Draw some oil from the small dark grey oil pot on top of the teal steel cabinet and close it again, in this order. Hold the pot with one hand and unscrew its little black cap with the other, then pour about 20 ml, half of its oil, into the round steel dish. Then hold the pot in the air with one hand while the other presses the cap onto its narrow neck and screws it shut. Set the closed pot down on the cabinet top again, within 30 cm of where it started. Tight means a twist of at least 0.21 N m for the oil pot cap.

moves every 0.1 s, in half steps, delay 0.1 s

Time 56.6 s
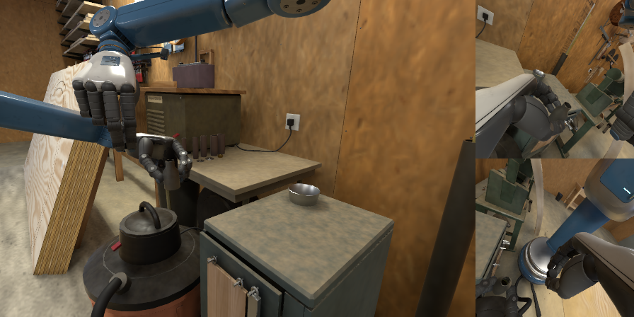C515 R439526381501600498531498405017t522544676i533582678m510581678r485561579l469559572e526447369 L455551401544543422412505453031t521460677i534406678m509408677r485439580l469441572e354491346

R465508530 L408496453e449494481
R482506517 L422496462496506499500e457490481
R494504507 L442498472
R502502500 L471500482
hold
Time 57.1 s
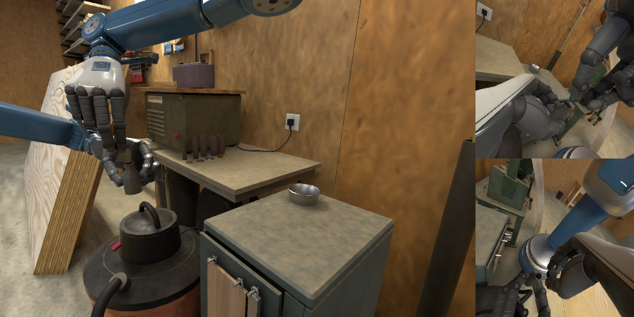C515 R431528386500600499531499405017t522544676i533582678m510581678r485561579l469559572e515447369 L435551392541541419410505457031t521460677i534406678m509408677r485439580l469441572e339490339

hold
L502498498500502502500
hold
hold
hold
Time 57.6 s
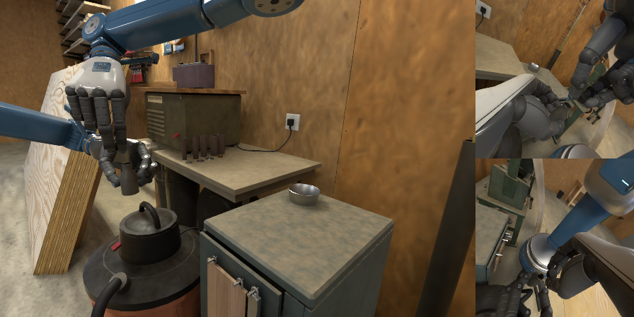C515 R432528386500600500532500405017t522544676i533582678m510581678r485561579l469559572e515447369 L435551391540541418410504458031t521460677i534406678m509408677r485439580l469441572e339490338

hold
hold
R507496497 L505498497
hold
hold
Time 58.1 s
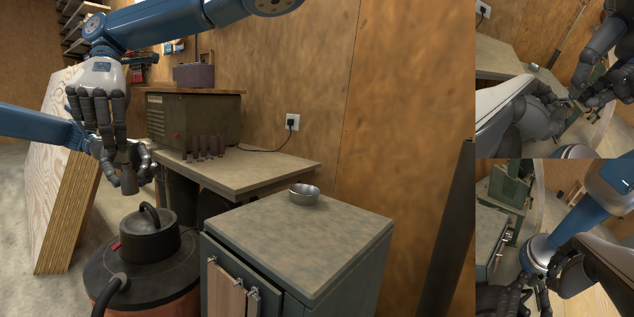C515 R432528386500600500531500405017t522544676i533582678m510581678r485561579l469559572e516447369 L435551391540541418409504458031t521460677i534406678m509408677r485439580l469441572e339490339

hold
R502504498 L504498499500500492500
R506512501 L507500497500500482500
R508516502 L509502496499500477500
R510514502 L507500497497500477500
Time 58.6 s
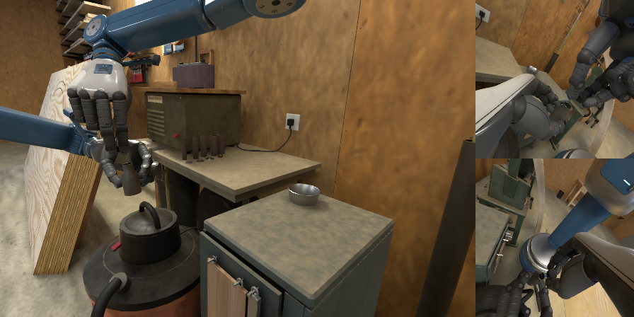C515 R433530387500600500531500405017t522544676i533582678m510581678r485561579l469559572e516448369 L436551391543537418410511458031t521460677i534406678m509408677r485439580l469441572e341492338

R510514502t502532489m498484492 L507500495497500477500
R512514502 L507500495497500477500
R512514500 L509500496498500479500
R514514501 L509500498498500481500
R510512500 L507498497498500487500
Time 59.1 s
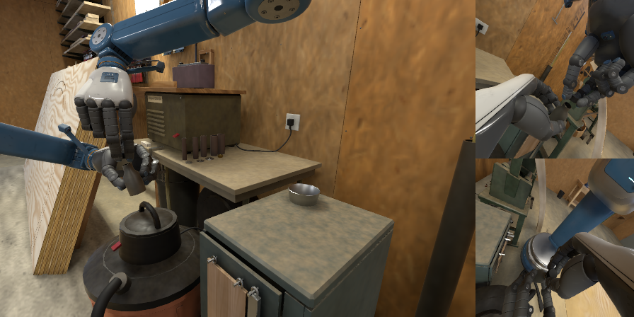C515 R435534388500600500532500405017t522544676i533582678m510581678r485561579l469559572e517450368 L438551391550526418414528457031t521460677i534406678m509408677r485439580l469441572e350498337

R506508499
R503506496
R503506496
R502506498
R498504500
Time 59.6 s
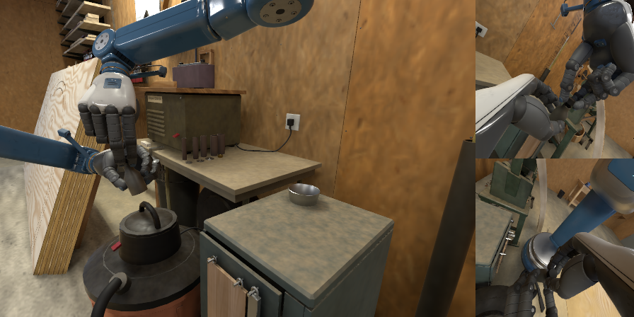C515 R436537388500600500531500405017t521544676i533582678m510581678r485561579l469559572e518452368 L439551391551524417415531457031t521460677i534406678m509408677r485439580l469441572e353500337

R496502499
R496500497
R496500497
R496502497
R498502500 L498496498502500511500
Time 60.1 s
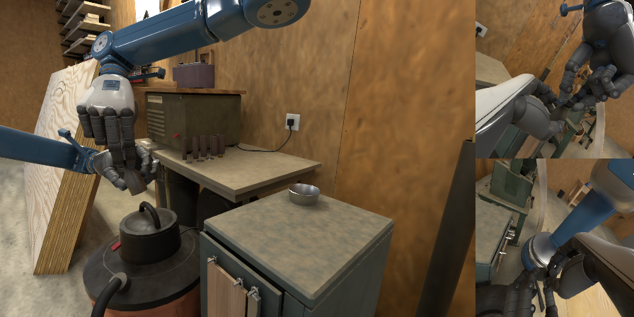C515 R435538388500600500531500405017t522544676i533582678m510581678r485561579l469559572e516452368 L438551391551524417415531457031t520460677i534407678m509408677r485439580l469441572e353500337

R500502498 L496494499501500523500e468476508
R500502498 L492492498502500529500
R501502496 L492492498502500529500
R502502498 L494494499503498527500
R502502498 L498492500503498523500
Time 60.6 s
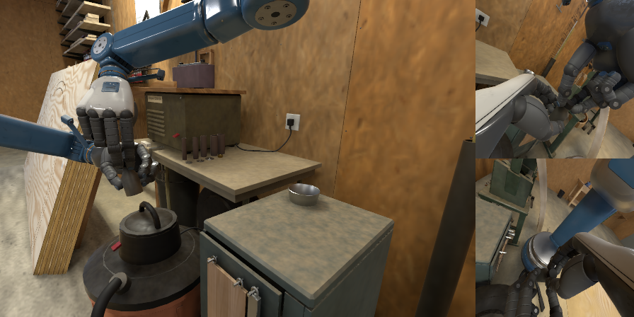C515 R434539388500600500531500405017t522544676i533582678m510581678r485561579l469559572e516453368 L437552391545534417411514458031t520460677i534407678m509408677r485439580l469441572e345495338

R502502498 L496492499504498521500
R503502496 L496494497502500519500
R505504497
R507504497e494498501 L502496498501500504500
hold
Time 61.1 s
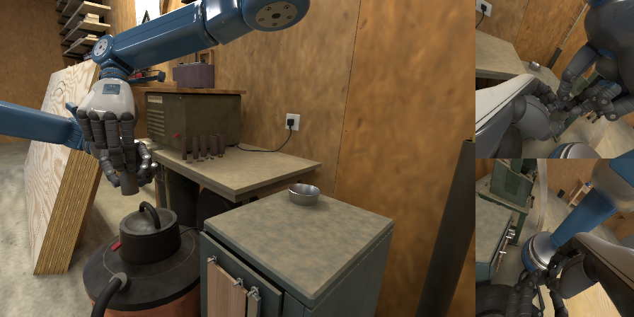C515 R435540388500600500532500405017t521544676i533582678m510581678r485561579l469559572e516454367 L435551391540541418410502457031t520460677i534407678m509408677r485439580l469441572e338490339

Ri497484494
hold
hold
R502502498
hold
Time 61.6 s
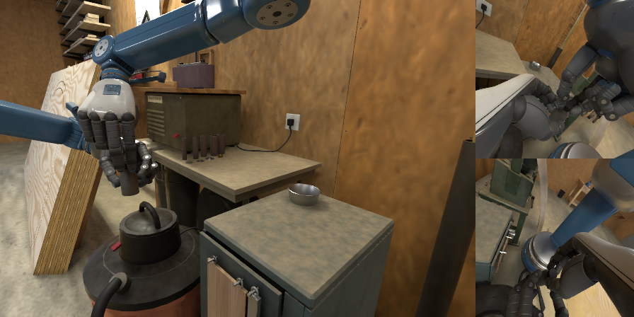C515 R435540388500600500532500405016t521544676i534582678m510581678r485561579l469559572e516453368 L435551391539541418410501457031t520460677i534407678m509408677r485439580l469441572e338489339

R502502498
R502502498
hold
hold
R502500498502514500500 L501494496500496500500
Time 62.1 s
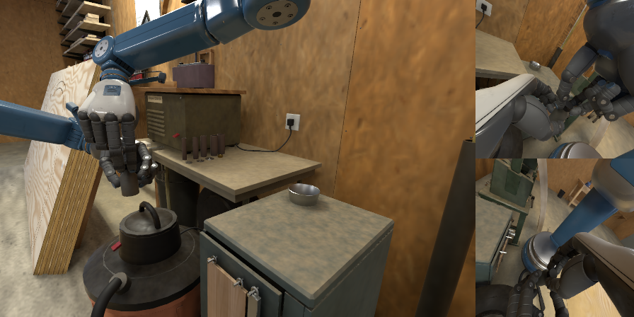C515 R435540388500600500532500405016t521544676i534582678m510581678r485561579l469559572e516453368 L435552391539541418410501457031t520460677i534407678m509408677r485439580l469441572e338489338

R502500498500532500500 L499494496500490500500
R502502498500554500500 L495496495500482500500
R502502498500570502500e559522492 L493496494500476500500e460502467
R504502499502578502500 L493496494500474500500t507465488e457502463
R504500501502580502500 L495494495500474500500e457502461
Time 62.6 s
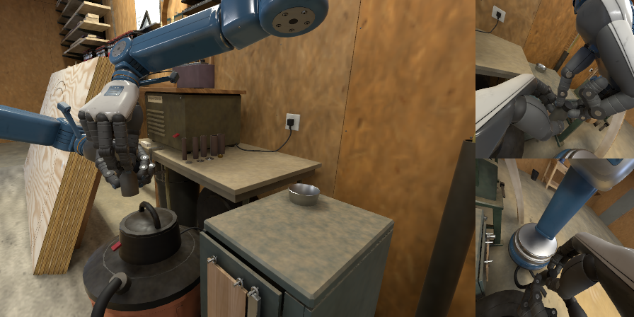C515 R435541388501600500499500400016t521544676i534582678m510581678r485561579l469559572e524456367 L435552391547542422414501448031t520460677i534407678m509408677r485439580l469441572e332490334

R504500499500580502500 L495496493500474498500
R504500499499580504500 L493496493500472498500
R504500499501580504500e591518474 L493496493500472498500
R504500501501580504500 L493496493500474500500
R504500501501580504500 L493496493500474500500
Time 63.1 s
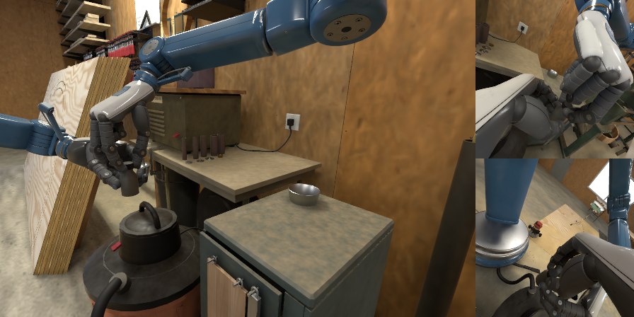C515 R435541388502600500430501429016t521544676i534582678m510582678r485561579l469559572e545460362 L434551390565542436430501429031t521459677i534406678m509408677r485439580l469441572e321490322

R504502499501580504500e579502471 L493496493500474500500
R504500499502576502500 L493496493500474498500
R506500499502570502500 L495494493500476498500
R504502499502564502500e548508477 L495496493500478498500
R504500499504560503500 L495496495500480500500
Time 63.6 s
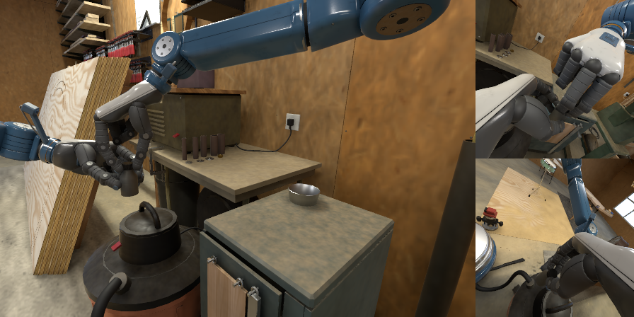C515 R435541388501600499401501486016t521544676i534582678m510582678r485561579l469559572e562458357 L434551390576542451446501416031t521459677i534406678m509408677r485439580l469441572e312490312

R505502497504560503500t505532489m498483492 L495496495500480500500
R505500497502558500500 L495496493500480498500e483496474
R505502497502558500500 L495496493500480498500
R505502497502560500500 L495498493502480500500
R505502497502566498500 L497498493502478500500
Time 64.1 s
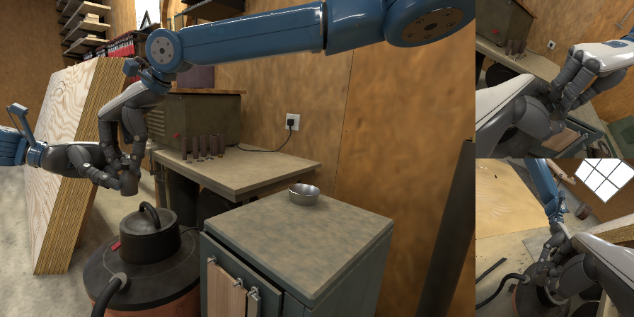C515 R435541388500600499407500537016t522544676i534582678m508581678r485561579l469559572e570461352 L434551389584542464460501408031t522459677i534406678m509408677r485439580l469441572e307488304

R504502499502570498500 L495496493500476500500
R502502498502574498500t502531489 L495496493500476498500
R502502498502578498500 L495496493500476500500
R502502498503580496500 L498498491500474500500
R502502498501580496500e428558493 L498498491500474500500
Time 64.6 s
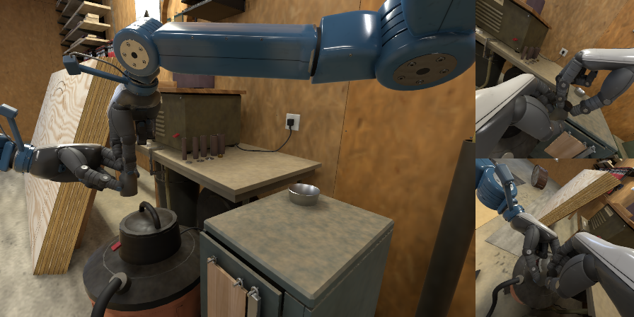C515 R435541388498600499441500581016t522544676i534582678m508581678r485561579l469559572e566478345 L433551388588542480477501403031t522459677i534406678m509408677r485439580l469441572e303488296

R503502496501578496500 L498498489500474498500
R503500496501576494500 L498496491502474498500
R503502496501564494500 L500498492500480500500
R502500498501550494500e432526503 L501496496500486500500t503465488i498520494m499514495
R504500499501538494500 L500496498500492498500
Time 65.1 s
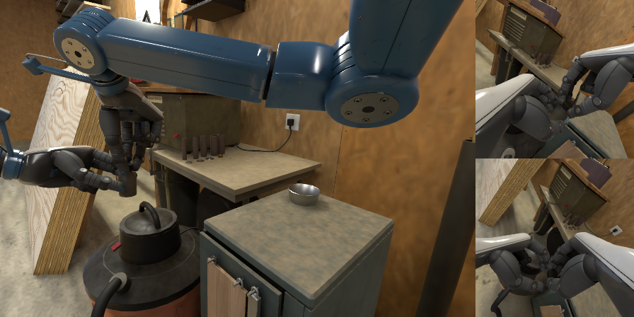C515 R435541388497600500503500600016t518545676i534581678m508581678r485561579l469559572e549492342 L433551387591542499498501400031t522459677i534406678m509408677r485439580l469441572e301488289

R502500498501532496500
R502500498499530496500t510531490m499482491
R498498498498530498500
R500498498500530498500
R500498498500530498500e457510499 Lt507468489i496520494
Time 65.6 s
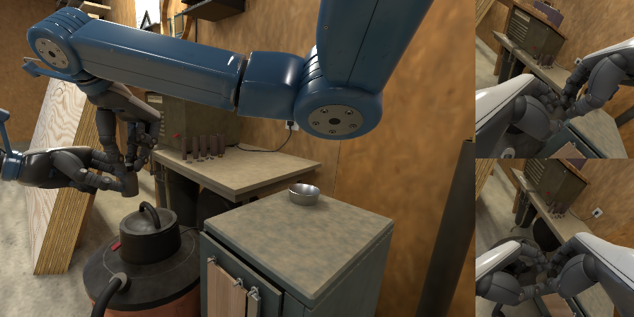C515 R435541389499600500534501594016t518544676i534581678m508581678r485561579l469559572e538497341 L433551388591542502502501400028t519457676i535406679m508409677r485439580l469441572e301489288

R500498500500530498500e458500508
R496498499500530498500e467460540 L502496498502498500500
R498498500500530500500t511532489e477416571
R496494499498528500500m500485493e480400578 Lt508473490i497521493m500507497
R498496500498518500500e484432550
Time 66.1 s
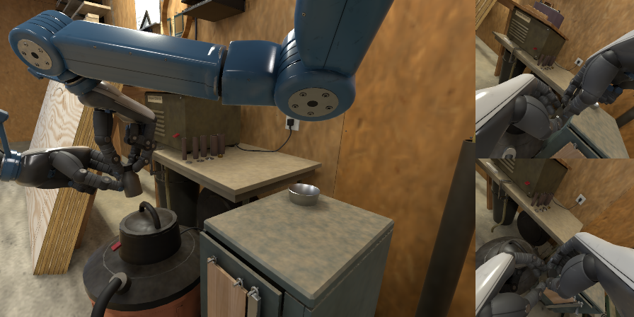C515 R435541389500600501555499583016t520544677i533581678m508580677r485561579l469559572e531491348 L432551388591542503502501400018t518451675i534408678m508416675r485439580l469441572e301489287

Lt507486496i498520494m500500501
L509496496t507488496
Rt504533489i497483494m500486494 Lt507489497i498518495m500499501r500500501l501501501
R496498497497500504500 Lt506493498i498515495m501497501r500501502
Lt506498500i498512497m501495502r500501503l501501502
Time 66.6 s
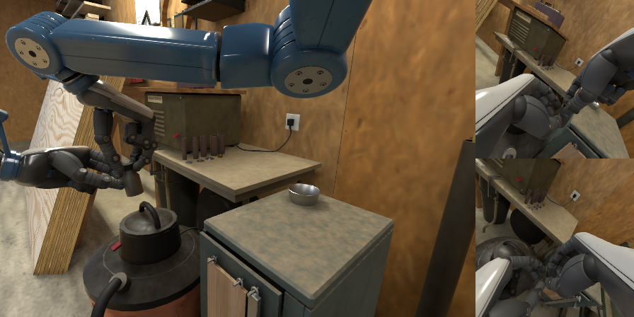C515 R436541389501600501562498578016t522543677i534582678m508580676r485561579l469559572e529482354 L432551388591542503503501400010t520447674i534409678m508421674r485439580l469441573e301489287

Lt505502501i498509498m501493503r500501503l501501503
L509494496t502500500i499504499m500499501r500500501l500500501
L503492496t499497499i501499500m499504498r500499498l500499498
L495490495i501498500m499504498l500499498
L487486495t500498499i501498500
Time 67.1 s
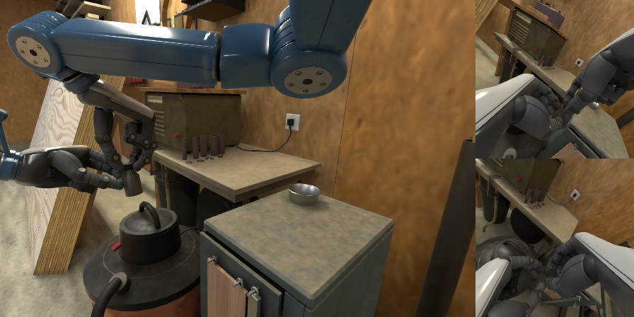C515 R435541389501600501562499578016t521544677i535582678m509580677r485561579l469559572e529482354 L431551388591542503503501400015t519451675i534409678m508418675r486440582l469441574e301489287

L480486496i500499500m500499500
Rt504526492i496485494m499489495 L476484497t501501500i500499500m500498500
R500498498500488502500t504523493i496487495m499490496 L480490500498506498500t501508501i500495500m500493501r500501502l500501502
R502496498499466504500 L486496507497514493500t501513502i500492500m501488503r500502506l500500504
R504496501498450508500t504524492i497486494e564468509 L496502511496520489500t501516502i500490500m501485503r500501506l501502507
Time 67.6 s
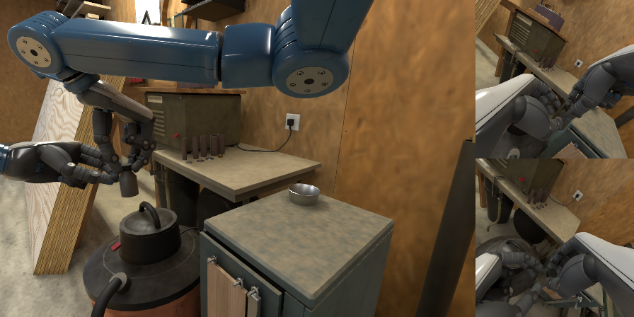C515 R435541389500600500560500580016t522544677i534582678m508580677r485561579l469559572e530482354 L427548388591542502501501400019t520451674i534407678m508416674r486440581l469441574e298486284

R506496501498444510500t503527491i497484493m500488494 L497502514496520489500t500515501i500490500m501485502r500501505l501501505
R506496501498444510500t503530489i497482492m500486493 L497502514498520489500t500511501m500489501r500499504e527528516
R504496499498444510500t503532489i496481493 L495502513498520489500i500498500r500500503l500500502
R504494501498442510500e574462499 L497502514498522487500r500500503l500500502
R504494499498442510500 L497502514496522489500l500500502
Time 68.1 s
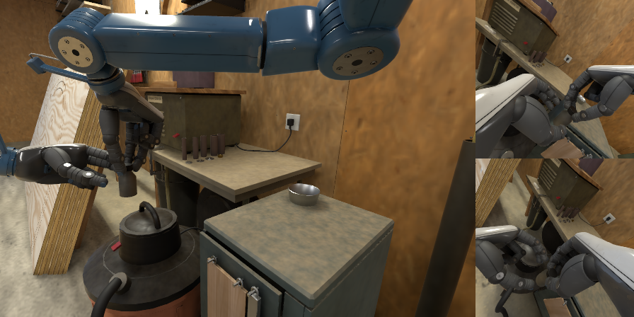C515 R435542389495600496513504599016t522544677i534582678m509580677r485561579l469559572e547474355 L425549391593532482482499402056t521472677i534394678m509395678r486441590l469443581e304493286

R504494501500444510500 L498502512496522489500r500501502e541532529
R504496499498444512500 L497500514498520489500l501501501e543534529
R504494501498450510500 L500502510498518491500r500501502l501501501e541528531
R504494501498460510500 L500500510499514494500l501501501e530516535
R502494498500474508500 L501498504499510496500r500501501l501501501
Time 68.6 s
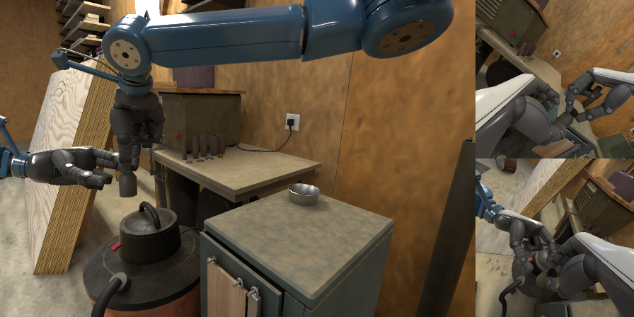C515 R435541389493599492466505594016t522544677i534582678m509580677r485561579l469559572e562465354 L424549393591522465465499407056t521472677i534395678m509395678r486442593l469444584e313501292

L500500500
R501496496
R500496498500500502500
hold
hold
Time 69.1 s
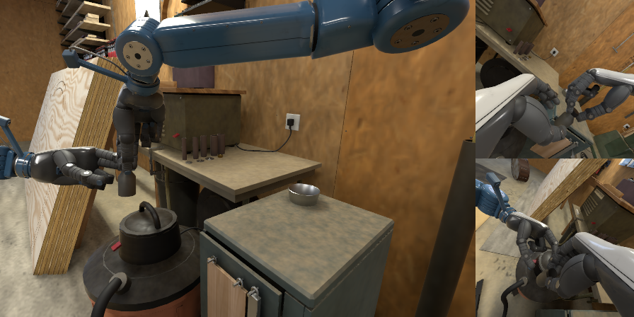C515 R435541389491599491459504591016t522544677i534582678m509580677r485561579l469559572e566464353 L424549393590521462462500408056t521472677i534395678m509395678r486443594l470445584e315501295

hold
hold
hold
L500498498
R500498498
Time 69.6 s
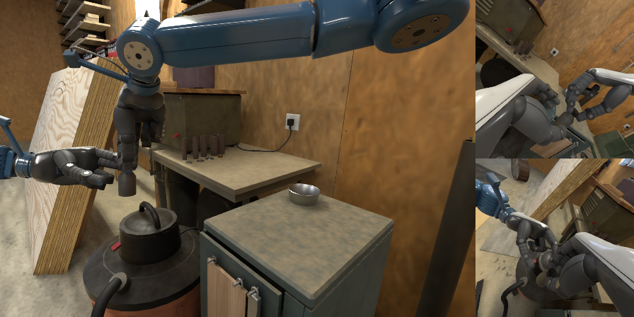C515 R435541389491599491459504591016t522544677i534582678m509580677r485561579l469559572e566463353 L424549393590521462462500408056t521472677i534395678m509395678r486443594l470445584e315501295

hold
L500498498
hold
hold
L518502491495500505500t500497500i500502500m500502500
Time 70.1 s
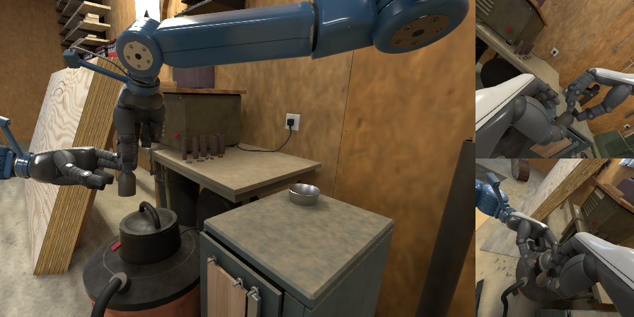C515 R435541389491599491459504591016t522544677i534582678m509580677r485561579l469559572e566464353 L424550393590521462462500408056t521472677i534395678m509395678r486443594l470445584e315501295

L536506483490500508500m500501500
L547508479490500508500t501492498i499504499m500503499r500499497l500499498
L545510479493500507500t500498500i500501500m500501500r499500500l500499500
L536508483t500501500r500500501l500500501
L527504487
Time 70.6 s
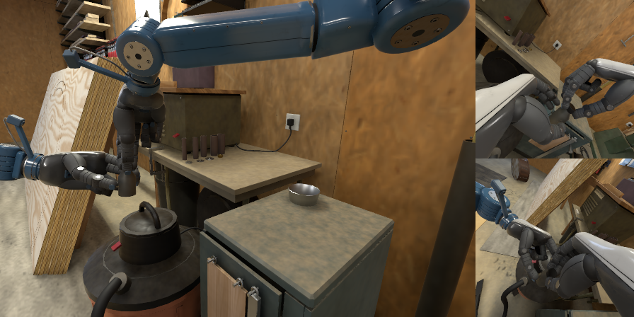C515 R435541389491599491459504591016t522544677i534582678m509580677r485561579l469559572e566464353 L432552390589523461462491408048t521467676i534398678m509397677r486443593l470444584e315501296

L514500491t500502500
hold
hold
R501498496 Lt500499500i500502500m500501500
L502498498t500495500i500506500m500505500
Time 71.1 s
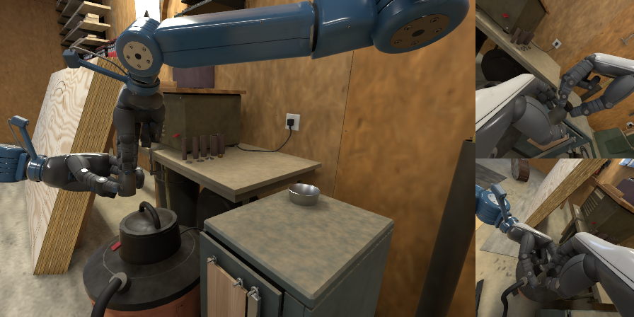C515 R435541389491599491459504591016t522544677i534582678m509580677r485561579l469559572e566464353 L435553388589523461462491408051t521470676i534397678m509397678r486443594l470445585e315501296

hold
Lt500496500i500506500m500505500
Lt500496500i500506500m500505500
Li500506500m500505500
Rt503525492i496484494m499490496 Lt500501500i500506500m500505500
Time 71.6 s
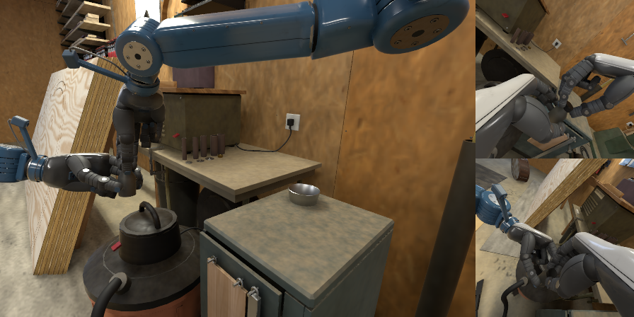C515 R435541389491599491459504591016t522544677i534582678m509580677r485561579l469559572e566464353 L435553388589523461462491408037t521464677i534407678m509405678r486443594l470445585e315501296

Rt503522493i497485494m499491496 Lt500495499i499503499m500502499r500500499
Lt501482496i498508497m500506497r500500496l501499497
Rm500491496 Lt503469492i498512496m500511496l501499496
Lt503467490i498515495m499513495r500500496
Rt503523493 Lt503468490i498516495m499515495r500500496l501499496
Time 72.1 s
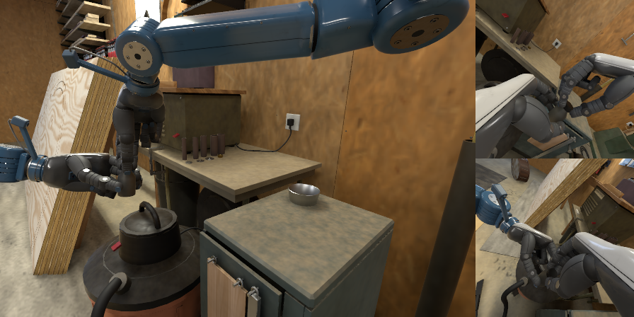C515 R435541389491599491459504591016t521544677i534582678m508580678r485561579l469559572e565464353 L435553388589523461462491408033t521462676i533409678m509407677r486443591l470444582e315501296

Rt503524492m500490495 Lr500500496
Rt503525492i496484494 Lr500499496l500499497
Lt503468490r500499496l500500497
hold
Lr499499496l500499497
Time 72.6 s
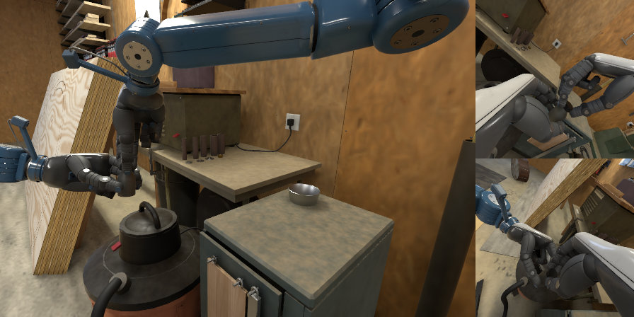C515 R435541389491599491459504591016t522544677i534582678m509581678r485561579l469559572e566464353 L435553388589523461462491408032t521462676i534409678m509407677r486442584l470443576e315501296

hold
R502498498500506500500 Lr499499497l500499497
R500498498498520498500
R501496496498530498500e474514505 Lr500498498l500499498
R499496496498532498500t504527491i496483493m499489495
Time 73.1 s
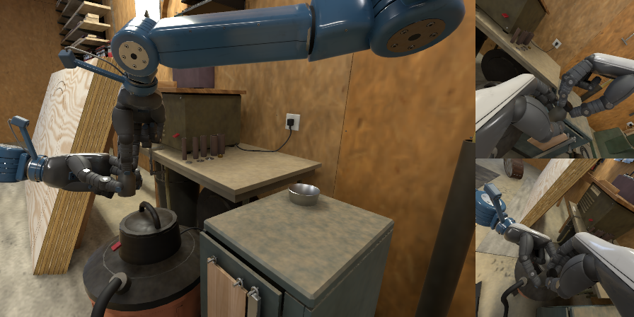C515 R435541389490599491467505594016t520544676i534582678m509581678r485561579l469559572e564465353 L435553388589523461462491408032t521462676i534409678m509407678r486441580l469441573e315501296

R500496498498532498500t506529490i496482493m499486494
R500498498498534498500t507531489i496481492m499485493
R500498498498526498500t509531489m499484493
R500498498498514498500
Rt511531489
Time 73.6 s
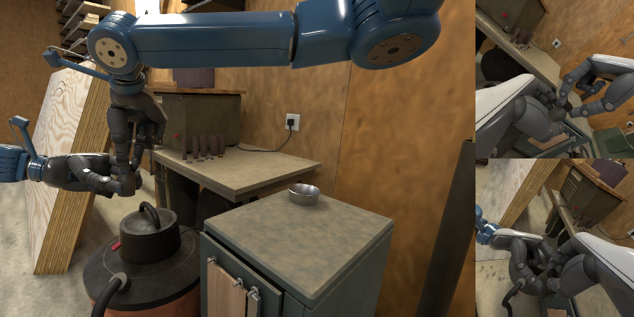C515 R434541389489599492491507599015t516545676i534580677m509582678r485561579l469559572e558470353 L435553388589523460461491408032t521461676i534409678m509407678r486440579l469440572e315501296

hold
hold
R502496498500512498500t512531489m499483492
R502498498500520498500
R501498496498516500500e483506505
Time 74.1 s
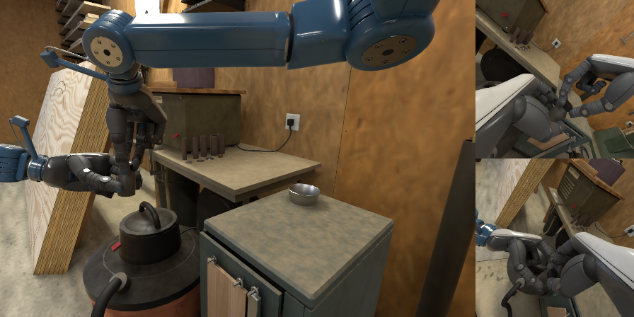C515 R434541389490599493496507600015t517545676i534580677m508582678r485561579l469559572e557470354 L435553388589523460461491408032t521461676i534409678m509407678r486440579l469440572e315501296

Rt513531489
R502496498500502500500
hold
Rt514531489
R500498498500506500500
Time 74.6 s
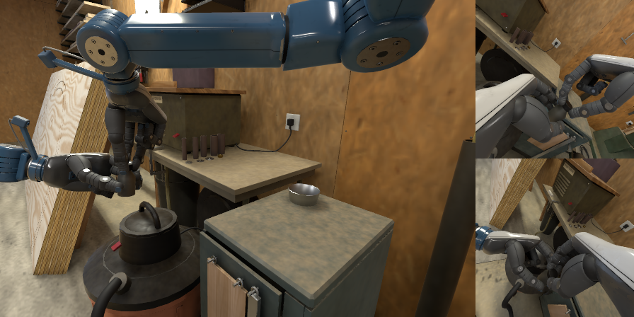C515 R434541389489599493500507600015t517545676i534580678m508582678r485561579l469559572e555471354 L435553388589523460461491408032t521461676i534409678m509407678r486440579l469440572e315501296

R500498498498516500500
R503498496498518498500
R503498496498512498500
Rt515532489i495481492
hold
